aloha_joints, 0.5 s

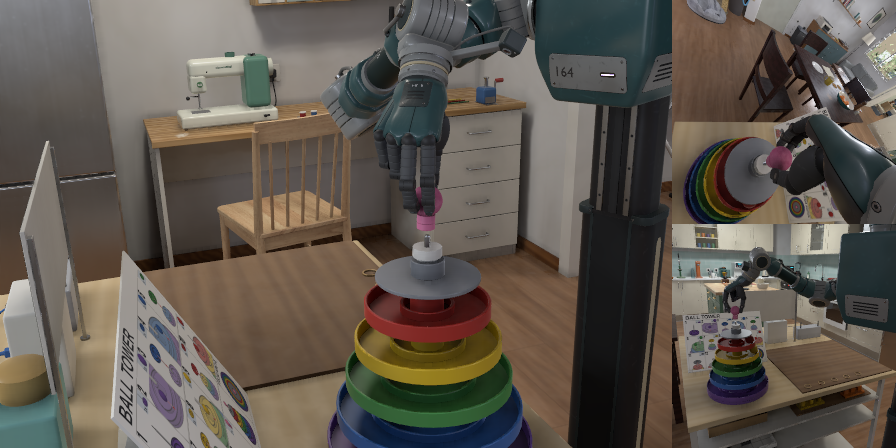R joints 65 16 -56 99 44 -89 36, 565 81 358, -2 0 -100, 88 47 -2, 29, tips 15 24 124, 24 68 125, 5 67 125, -10 43 56, -22 42 51. Torso joints 792. Base. Camera 1191 637 616, -62 -71 -33, -74 67 -5
[1.132, 0.277, -0.976, 1.729, 0.773, -1.560, 0.637, 0.30, 0.015, 0.024, 0.124, 0.024, 0.068, 0.125, 0.005, 0.067, 0.125, -0.010, 0.043, 0.056, -0.022, 0.042, 0.051, 0.792, 0.000, 0.000, 0.000]

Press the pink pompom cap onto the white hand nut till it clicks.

[1.134, 0.265, -0.979, 1.700, 0.789, -1.571, 0.627, 0.15, 0.018, 0.060, 0.110, 0.022, 0.050, 0.119, 0.005, 0.051, 0.119, -0.010, 0.042, 0.056, -0.022, 0.042, 0.051, 0.792, 0.000, 0.000, 0.000]
